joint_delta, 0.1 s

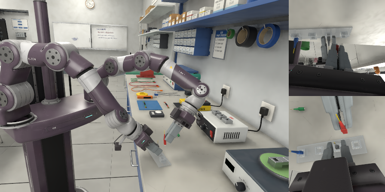R joints -28 19 58 67 104 22 -127, 504 133 28, 38 60 -70, 85 -53 0, 22. L joints 9 56 7 56 -149 -86 29, 541 153 84, -26 -56 -79, 77 -61 19, 8. Torso joints 658. Camera 835 -402 440, -58 76 -29, 79 61 4

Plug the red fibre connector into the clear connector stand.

R500507494500494501505494 L482579455415493436621492
